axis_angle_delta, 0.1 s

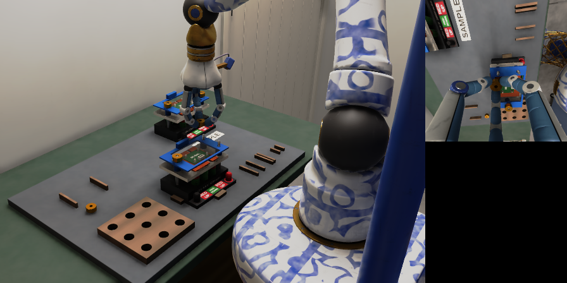R 441 -80 158, 0 0 -100, -80 60 0, 17, tips 0 -16 146, 14 8 146, -15 8 146. Base. Camera -161 666 630, 53 -70 -48, -79 -61 2

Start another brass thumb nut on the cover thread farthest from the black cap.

position: -0.3 -0.2 -0.1; rotation: 0.00 0.00 1.00 4.0; gripper: 0.3; thumb: 0.0 0.7 -0.3; index: -1.0 -0.6 -0.5; middle: 0.9 -0.5 -0.4
base: 0.0 0.0 0.0
